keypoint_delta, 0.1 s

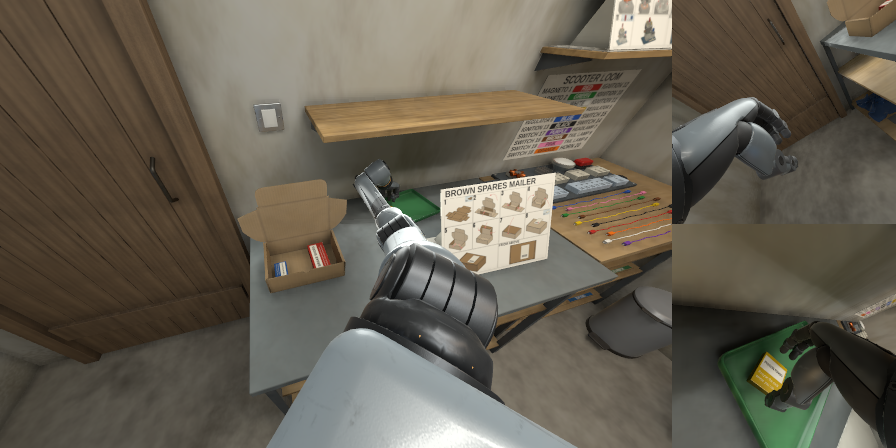R 222 588 782, 13 99 -10, 59 0 81, 66, tips 17 6 124, 27 88 124, 6 88 125, -13 40 67. L -499 475 -121, -5 99 16, 33 17 -93, 30, tips 17 -23 124, 26 -70 124, 6 -70 125, -13 -40 66. Base. Head -59 42. Camera 1433, 0 67 74, 100 0 0

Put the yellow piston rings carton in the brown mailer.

R500516500497501497502501504t500500500i500500500m500500500r500500499 L500500500501501495498500504t500501500i500501500m500500500r500500500 B500500500
